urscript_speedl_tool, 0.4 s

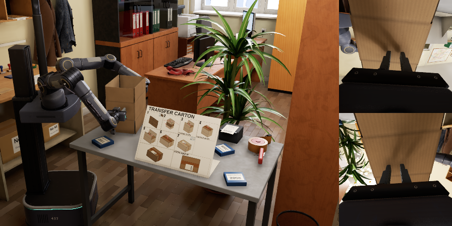R -276 761 1932, 19 0 98, -98 0 19, 23. L -219 758 2244, -20 0 -98, 98 1 -19, 24. Base. Camera 932, 1 37 93, 100 -2 0

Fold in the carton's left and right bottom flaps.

speedl(in_tool([-0.097, -0.059, -0.014, 0.00, 0.35, 0.00]), a=5) # right
rq_move(100) # right
speedl(in_tool([-0.100, -0.107, -0.015, 0.00, 0.35, 0.01]), a=5) # left
rq_move(98) # left
set_base([0.000, 0.000, 0.000])
